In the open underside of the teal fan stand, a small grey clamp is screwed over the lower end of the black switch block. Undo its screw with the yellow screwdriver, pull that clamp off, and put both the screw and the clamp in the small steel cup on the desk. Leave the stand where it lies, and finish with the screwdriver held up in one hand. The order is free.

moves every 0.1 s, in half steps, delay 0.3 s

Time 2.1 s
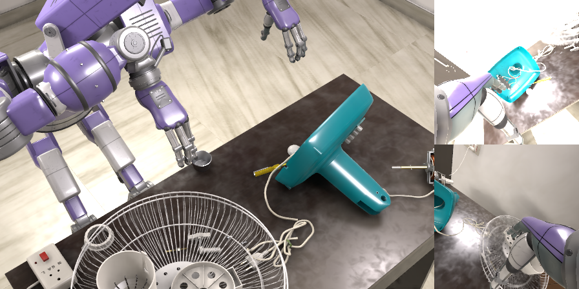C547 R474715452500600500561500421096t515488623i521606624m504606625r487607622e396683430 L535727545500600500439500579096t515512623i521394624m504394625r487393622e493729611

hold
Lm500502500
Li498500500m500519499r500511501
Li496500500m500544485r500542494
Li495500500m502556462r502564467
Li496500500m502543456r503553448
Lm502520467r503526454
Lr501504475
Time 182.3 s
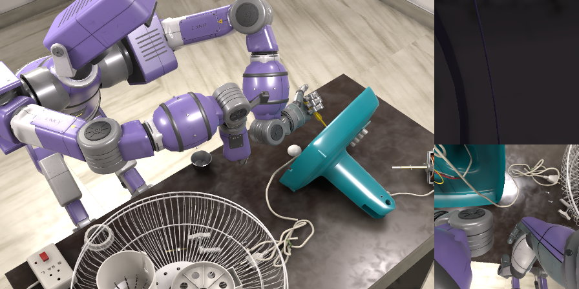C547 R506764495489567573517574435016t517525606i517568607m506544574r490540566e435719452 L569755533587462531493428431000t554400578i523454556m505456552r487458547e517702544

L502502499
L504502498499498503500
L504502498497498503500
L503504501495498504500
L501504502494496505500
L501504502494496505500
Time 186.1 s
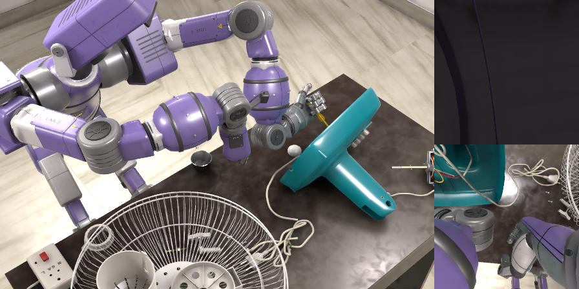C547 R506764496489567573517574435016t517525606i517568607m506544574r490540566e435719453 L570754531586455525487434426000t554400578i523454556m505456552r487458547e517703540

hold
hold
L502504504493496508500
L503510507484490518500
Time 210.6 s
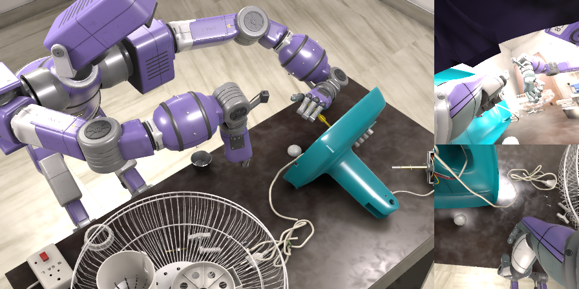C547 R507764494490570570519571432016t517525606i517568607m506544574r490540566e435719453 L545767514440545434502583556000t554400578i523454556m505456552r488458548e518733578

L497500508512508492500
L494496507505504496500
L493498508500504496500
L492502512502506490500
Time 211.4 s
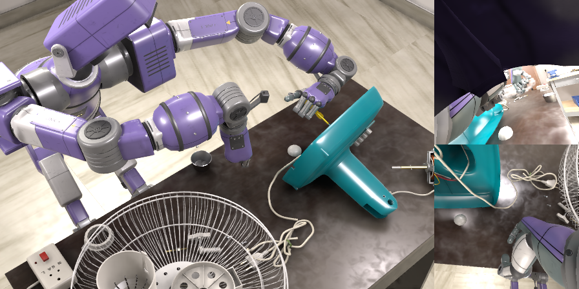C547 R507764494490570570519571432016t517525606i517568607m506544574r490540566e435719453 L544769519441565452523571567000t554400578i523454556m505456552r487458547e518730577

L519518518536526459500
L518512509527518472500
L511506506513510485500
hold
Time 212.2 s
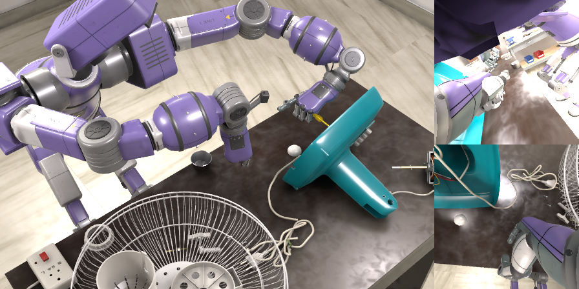C547 R507764494490570570519571432016t517525606i517568607m506544574r490540566e435719453 L549779527470595492568527568000t554400578i523454556m505456552r487458547e519723572

L519500527546528457500
L527494534560536448500e497464493
L532484531566540443500
L537478527571542439500
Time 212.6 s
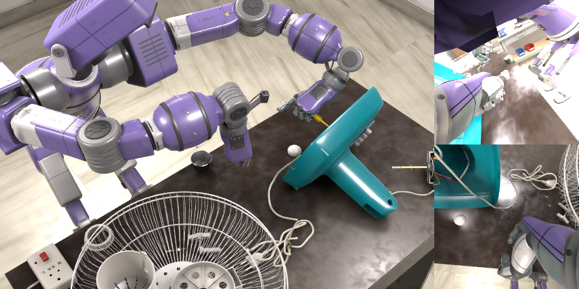C547 R507764494490570570519571432016t517525606i517568607m506544574r490540566e435719453 L553779532494598519580493559000t554400578i523454556m505456552r487458547e519718572

L536470521571540439500
L533468514569538439500
L528464507568540438500e496460458
L525464502564540437500e497468455
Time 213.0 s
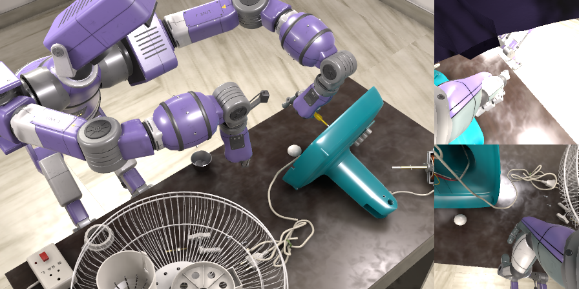C547 R507764494490570570519571432016t517525606i517568607m506544574r490540566e435719453 L562774539538574555578443523000t554400578i523454556m505456552r487458547e518709568

L522460494565542437500e497472442
L518460487564542437500
L514466483558538444500
L509472482549532453500
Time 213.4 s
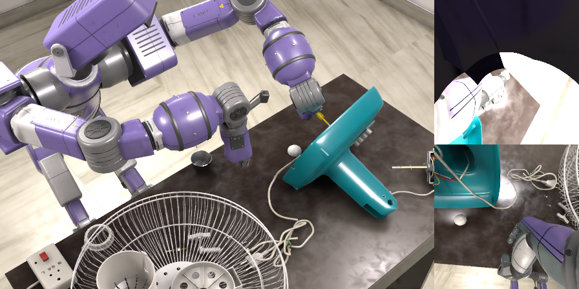C547 R507764494490570570519571432016t517525606i517568607m506544574r490540566e435718453 L569764540578517560543415469000t554400578i523454556m505456552r487458547e517702558

L504480485535524466500
L501488488525516477500
L500494496513508490500
L499498498
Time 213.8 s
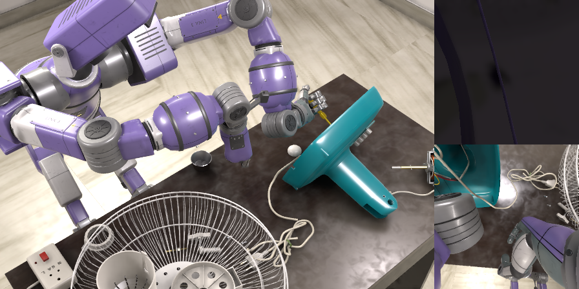C547 R507764494490570570519571432016t517525606i517568607m506544574r490540566e435719453 L572755535588468535500426433000t554400578i523454556m505456552r487458547e517700544

hold
hold
R503500501502500499500
R503500503
R503502503503500497500
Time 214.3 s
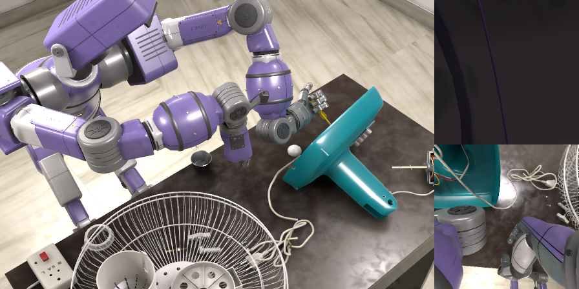C547 R507764494490570570519571432016t517525606i517568607m506544574r490540566e435719453 L572755534588464532496429430000t554400578i523454556m505456552r487458547e517701542

R503502503
hold
hold
hold
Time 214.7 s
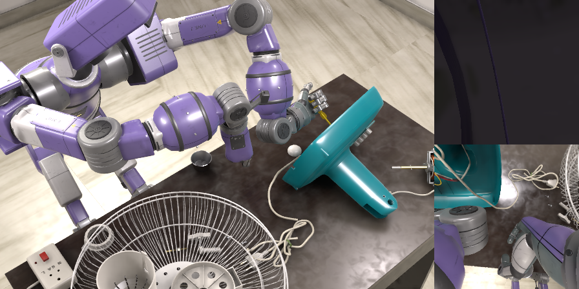C547 R508765494492569572521571433016t517525606i517568607m506544574r490540566e435719452 L572755534588464532496429430000t554400578i523454556m505456552r487458547e517701542

L499500498502500499500
L500498496503500497500
L500498496505502496500
L500498496505502496500
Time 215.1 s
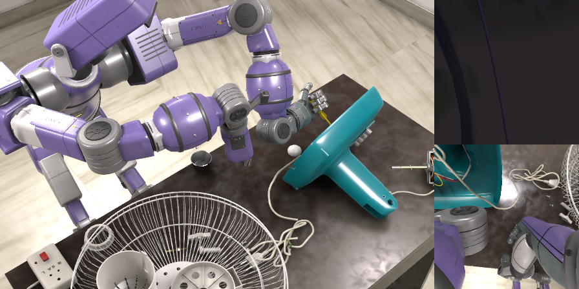C547 R508764494492569572521571433016t517525606i517568607m506544574r490540566e435719452 L572755534587463532496429429000t554400578i523454556m505456552r487458547e517701542

L499500498500500500500
L501504502494498505500
L502504504493496508500
L502504504494496505500
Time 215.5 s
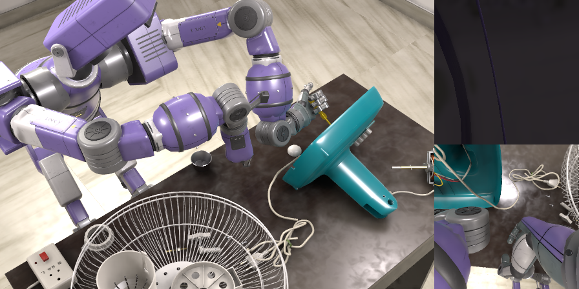C547 R508764494492569572521571433016t517525606i517568607m506544574r490540566e435719452 L572754533587461530494431428000t554400578i523454556m505456552r487458547e517701540

L502500499498500501500
L501498497503502497500
hold
L501500497
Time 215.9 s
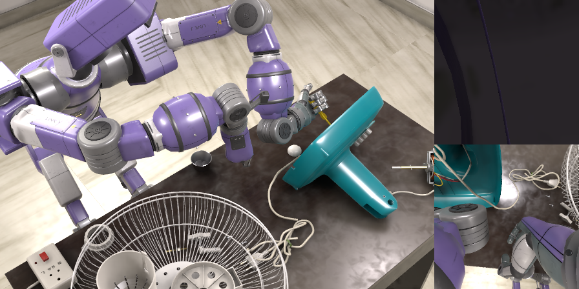C547 R508764494492569571521571433016t517525606i517568607m506544574r490540566e435719452 L572755534588465533497428431000t554400578i523454556m505456552r487458547e517701542

hold
hold
hold
L501498497505502496500
L500496496507504492500
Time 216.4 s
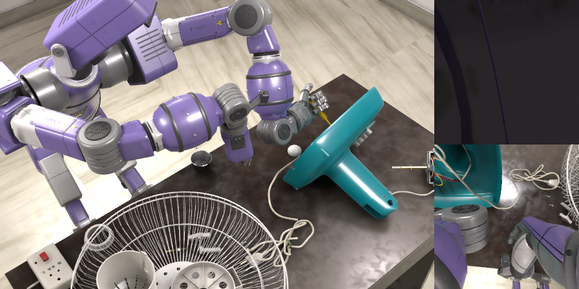C547 R508764494492569572521571433016t517525606i517568607m506544574r490540566e435719452 L572755534587464532496429430000t554400578i523454556m505456552r487458547e517701541

R500500500 L497496495507504492500
L498496496506502495500
L500498500500500500500
L501502502494496505500
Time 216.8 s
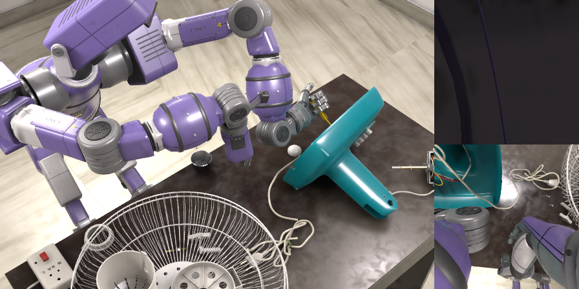C547 R508764494492569572521571433016t517525606i517568607m506544574r490540566e435719452 L572754532587458528491433427000t554400578i523454556m505456552r487458547e517701540

L502504504492496506500
L501504502494496505500
L500502500499498503500
L501498497502502499500
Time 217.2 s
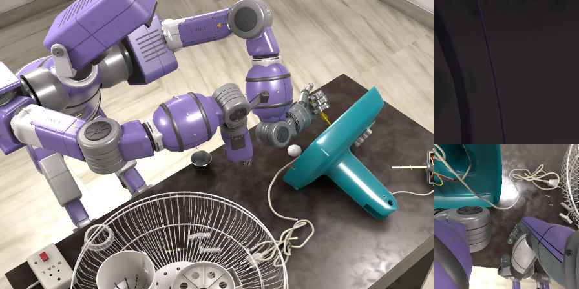C547 R508764494492569572521571433016t517525606i517568607m506544574r490540566e435719452 L572755533587462531495430429000t554400578i523454556m505456552r487458547e517701540

L501498497503502497500
hold
hold
hold
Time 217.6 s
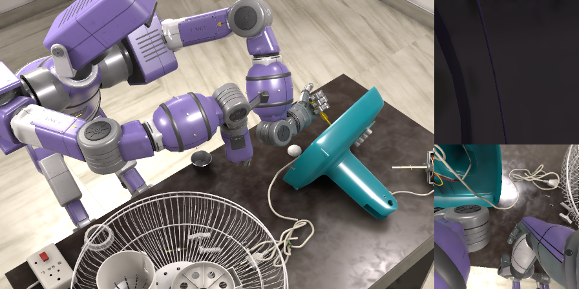C547 R508764494492569571521571433016t517525606i517568607m506544574r490540566e435719452 L572754533587461530494431428000t554400578i523454556m505456552r487458547e517701540

L500506504491496509500
L502512510482490517500
L502518514472486524500
L501524517466482531500
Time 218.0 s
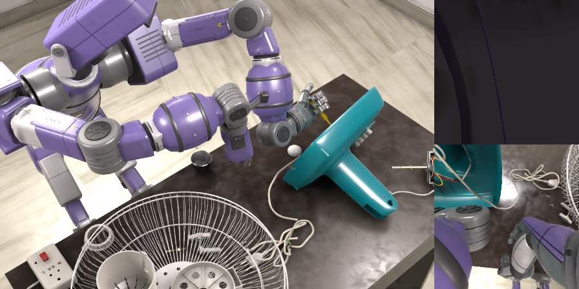C547 R508764494492569572521571433016t517525606i517568607m506544574r490540566e435719452 L572756533588466534498427431000t554400578i523454556m505456552r487458547e517701541

L499526516461478536500
L498526514460478538500
L493526510462478537500
L492526506462476537500
